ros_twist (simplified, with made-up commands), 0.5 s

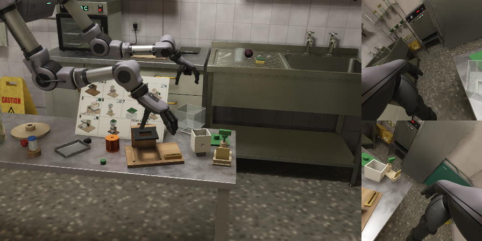R 583 -217 227, 0 0 -100, 100 0 0, 96, tips 15 -12 123, 26 105 124, 5 106 125, -16 106 122, -40 102 103. L 611 412 213, 0 0 -100, -91 -42 0, 92, tips 15 6 124, 25 -100 125, 5 -101 125, -11 -40 66, -27 -38 59. Base. Camera 810 -1378 756, -11 91 -39, 99 14 3

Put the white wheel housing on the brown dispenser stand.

right_twist: {linear: {x: 0.000, y: 0.000, z: 0.000}, angular: {x: 0.00, y: 0.00, z: 0.00}}
right_gripper: {position: 0.096}
right_thumb: {thumb_x: 0.000, thumb_y: 0.000, thumb_z: 0.000}
right_index: {index_x: 0.000, index_y: 0.000, index_z: 0.000}
right_middle: {middle_x: 0.000, middle_y: 0.000, middle_z: 0.000}
right_ring: {ring_x: 0.000, ring_y: 0.000, ring_z: 0.000}
right_little: {little_x: 0.000, little_y: 0.000, little_z: 0.000}
left_twist: {linear: {x: 0.000, y: 0.000, z: 0.000}, angular: {x: 0.00, y: 0.00, z: 0.00}}
left_gripper: {position: 0.092}
left_thumb: {thumb_x: 0.000, thumb_y: 0.000, thumb_z: 0.000}
left_index: {index_x: 0.000, index_y: 0.000, index_z: 0.000}
left_middle: {middle_x: 0.000, middle_y: 0.000, middle_z: 0.000}
left_ring: {ring_x: 0.000, ring_y: 0.000, ring_z: 0.000}
left_little: {little_x: 0.000, little_y: 0.000, little_z: 0.000}
cmd_vel: {linear: {x: 0.034, y: -0.141}, angular: {z: -0.323}}
